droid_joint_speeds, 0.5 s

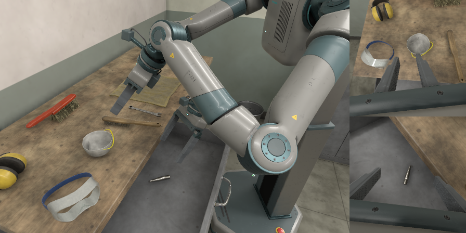R joints 68 -2 -112 99 -152 75 97, 526 175 916, 53 21 -82, 37 -93 0, 128. L joints 47 38 -34 116 45 -95 -149, 688 238 1159, 57 -15 -81, -26 -97 0, 39. Torso joints 892. Camera 580 838 1532, -8 -81 -58, -100 9 1

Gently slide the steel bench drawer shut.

[0.25, 0.22, 0.07, 0.28, 0.07, -0.12, -0.17, 0.00, -0.35, 0.53, 0.29, 0.46, 0.40, 0.08, 0.04, 0.69, -0.001]
